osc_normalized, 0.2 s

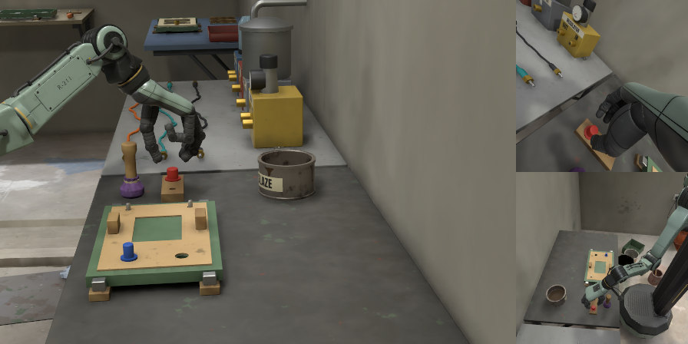R 529 412 74, 0 0 -100, 95 30 0, 36, tips 19 28 148, 31 84 150, 8 84 150, -13 48 79. Camera 645 -1110 517, 4 95 -31, 100 -4 -2

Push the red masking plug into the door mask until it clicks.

[-0.001, 0.002, -0.007, 0.000, 0.000, 0.000, 0.36, 0.000, 0.000, 0.000, 0.000, 0.000, 0.000, 0.000, 0.000, 0.000, 0.000, 0.000, 0.000]
